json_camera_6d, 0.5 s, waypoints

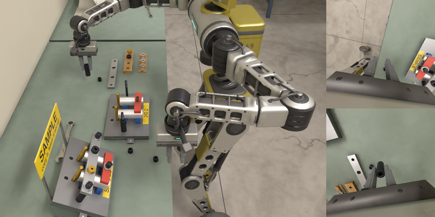R -340 -184 1504, 0 76 65, -100 1 -2, 21. L 37 146 988, 0 76 65, -100 1 -2, 26. Base. Camera 924, 0 -76 -65
{"right": {"position": [-0.340, -0.184, 1.504], "rotation": [0.022, 0.653, -0.757, -1.000, 0.011, -0.019], "gripper": 0.021}, "left": {"position": [0.037, 0.146, 0.988], "rotation": [0.018, 0.647, -0.762, -1.000, 0.008, -0.017], "gripper": 0.026}, "base": [0.000, 0.000, 0.000]}

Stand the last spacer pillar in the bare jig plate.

{"right": {"position": [-0.198, -0.169, 1.369], "rotation": [0.013, 0.654, -0.756, -1.000, 0.006, -0.012], "gripper": 0.000}, "left": {"position": [0.037, 0.146, 0.988], "rotation": [0.018, 0.647, -0.762, -1.000, 0.008, -0.017], "gripper": 0.026}, "base": [0.000, 0.000, 0.000]}
